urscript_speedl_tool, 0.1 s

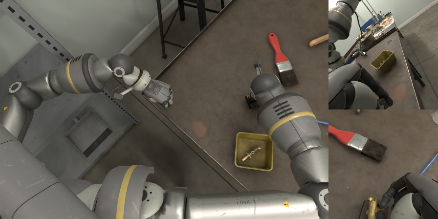R 171 821 293, -41 89 20, 91 42 -2, 0, tips 15 28 91, 16 46 92, 6 37 57, -8 35 51, -18 33 46. L -129 755 251, 15 98 -16, -88 20 43, 0, tips 8 -40 102, 16 -36 103, 6 -38 53, -9 -36 47, -18 -35 43. Camera 875, -17 94 30, 98 18 0

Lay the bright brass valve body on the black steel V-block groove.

speedl(in_tool([-0.029, 0.024, -0.004, 0.01, 0.00, 0.16]), a=5) # right
rq_move(255) # right
set_thumb([0.000, 0.000, 0.000]) # right
set_index([0.000, 0.000, 0.000]) # right
set_middle([0.000, 0.000, 0.000]) # right
set_ring([0.000, 0.000, 0.000]) # right
set_little([0.000, 0.000, 0.000]) # right
speedl(in_tool([0.000, 0.000, 0.000, 0.00, 0.00, 0.00]), a=5) # left
rq_move(254) # left
set_thumb([0.000, 0.000, 0.000]) # left
set_index([0.000, 0.000, 0.000]) # left
set_middle([0.000, 0.000, 0.000]) # left
set_ring([0.000, 0.000, 0.000]) # left
set_little([0.000, 0.000, 0.000]) # left
